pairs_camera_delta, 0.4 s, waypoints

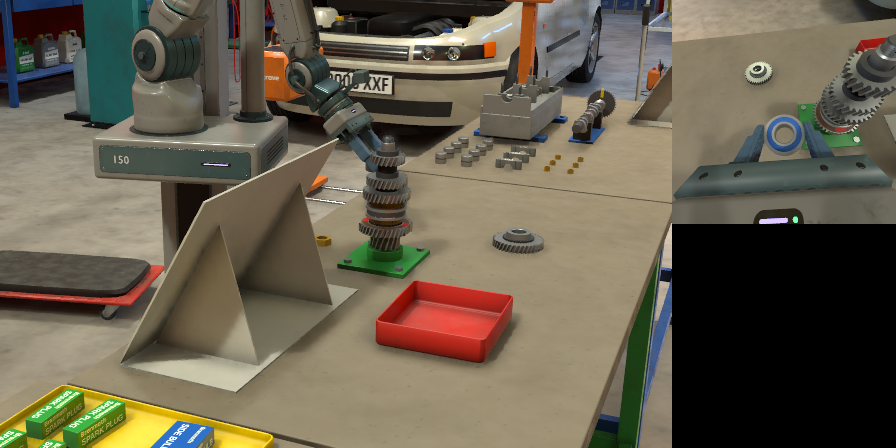R 86 -123 1897, 63 77 -4, -39 28 -88, 55. Base. Camera 1420, 1 -95 -30

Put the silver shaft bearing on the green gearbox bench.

position x=-5 y=+73 z=+61 rotation rx=+0.1 ry=-3.9 rz=-1.3 grip=-13 | base forward=+0 left=+0 turn_left=+0.0
